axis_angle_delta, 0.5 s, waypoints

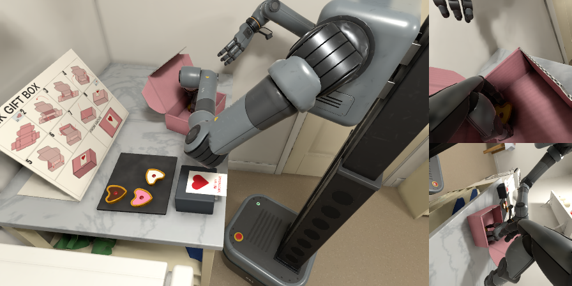R 496 -205 190, 64 22 -74, -34 94 -1, 83, tips 16 -3 124, 28 97 125, 6 97 125, -17 97 121. L 530 -19 23, 14 4 -99, -35 94 -1, 45, tips 16 -9 123, 25 -62 125, 6 -78 125, -13 -41 60. Base. Camera 33 660 646, 35 -61 -71, -84 -55 6

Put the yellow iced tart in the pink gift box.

right position: 0.0 0.0 0.0; gripper: 8.3; thumb: 0.0 0.0 0.0; index: 0.0 0.0 0.0; middle: 0.0 0.0 0.0; ring: 0.0 -0.1 0.0
left position: 0.0 0.0 0.0; gripper: 5.5; thumb: 0.1 -0.2 0.0; index: 0.1 -1.8 -0.1; middle: 0.0 -0.5 0.0; ring: 0.0 0.1 0.6
base: 0.0 0.0 0.0
